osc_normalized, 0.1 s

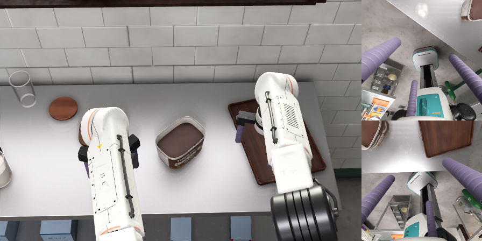R 410 -428 271, 0 0 -100, 0 -100 0, 116. L 591 -54 332, 0 0 -100, 0 -100 0, 116. Camera 81 265 1463, 38 -41 -83, -73 -69 1

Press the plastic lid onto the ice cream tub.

[0.035, 0.015, -0.013, 0.008, -0.011, -0.028, -1.00, 0.014, 0.004, -0.018, -0.030, -0.001, -0.014, -1.00]
